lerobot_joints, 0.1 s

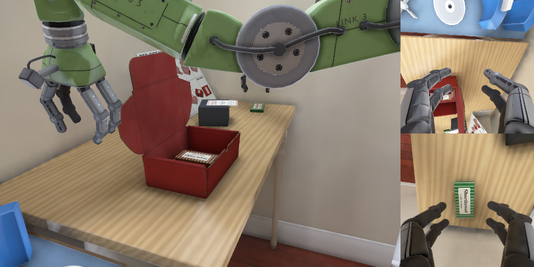R joints 50 31 13 62 130 135 71, 426 -604 90, 0 1 -100, 99 16 0, 76, tips 19 -46 146, 18 46 146, -18 45 146, -18 -45 146. L joints 16 -8 73 53 71 -144 -132, 540 264 194, 17 -20 -97, 99 4 16, 60, tips 18 38 147, 18 -38 147, -18 -38 147, -18 38 147. Torso joints 727. Base. Camera 154 637 357, 38 -86 -35, -92 -39 -3
{"right_j1.pos": 49.9, "right_j2.pos": 30.9, "right_j3.pos": 13.4, "right_j4.pos": 61.6, "right_j5.pos": 130.4, "right_j6.pos": 134.6, "right_j7.pos": 71.0, "right_grip.pos": 60, "right_thumb_x.pos": 19.0, "right_thumb_y.pos": -46.3, "right_thumb_z.pos": 146.4, "right_index_x.pos": 18.4, "right_index_y.pos": 45.8, "right_index_z.pos": 146.5, "right_middle_x.pos": -18.4, "right_middle_y.pos": 45.5, "right_middle_z.pos": 146.4, "right_ring_x.pos": -18.4, "right_ring_y.pos": -45.4, "right_ring_z.pos": 146.3, "left_j1.pos": 15.7, "left_j2.pos": -7.8, "left_j3.pos": 72.7, "left_j4.pos": 52.8, "left_j5.pos": 71.2, "left_j6.pos": -143.5, "left_j7.pos": -131.7, "left_grip.pos": 48, "left_thumb_x.pos": 18.4, "left_thumb_y.pos": 38.1, "left_thumb_z.pos": 146.8, "left_index_x.pos": 18.4, "left_index_y.pos": -38.0, "left_index_z.pos": 146.7, "left_middle_x.pos": -18.4, "left_middle_y.pos": -38.3, "left_middle_z.pos": 147.0, "left_ring_x.pos": -18.4, "left_ring_y.pos": 37.6, "left_ring_z.pos": 146.6, "t1.pos": 727.2, "forward.pos": 0.0, "left.pos": 0.0, "turn_left.pos": 0.0}

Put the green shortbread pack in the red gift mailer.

{"right_j1.pos": 50.1, "right_j2.pos": 31.0, "right_j3.pos": 11.6, "right_j4.pos": 61.4, "right_j5.pos": 132.6, "right_j6.pos": 131.2, "right_j7.pos": 73.1, "right_grip.pos": 61, "right_thumb_x.pos": 18.9, "right_thumb_y.pos": -46.4, "right_thumb_z.pos": 146.4, "right_index_x.pos": 18.4, "right_index_y.pos": 46.3, "right_index_z.pos": 146.4, "right_middle_x.pos": -18.4, "right_middle_y.pos": 45.8, "right_middle_z.pos": 146.4, "right_ring_x.pos": -18.4, "right_ring_y.pos": -45.7, "right_ring_z.pos": 146.3, "left_j1.pos": 15.7, "left_j2.pos": -7.8, "left_j3.pos": 72.7, "left_j4.pos": 52.8, "left_j5.pos": 71.2, "left_j6.pos": -143.6, "left_j7.pos": -131.7, "left_grip.pos": 48, "left_thumb_x.pos": 18.4, "left_thumb_y.pos": 38.2, "left_thumb_z.pos": 146.8, "left_index_x.pos": 18.4, "left_index_y.pos": -37.6, "left_index_z.pos": 146.7, "left_middle_x.pos": -18.4, "left_middle_y.pos": -38.6, "left_middle_z.pos": 147.0, "left_ring_x.pos": -18.4, "left_ring_y.pos": 37.5, "left_ring_z.pos": 146.3, "t1.pos": 727.1, "forward.pos": 0.1, "left.pos": 0.0, "turn_left.pos": 0.0}
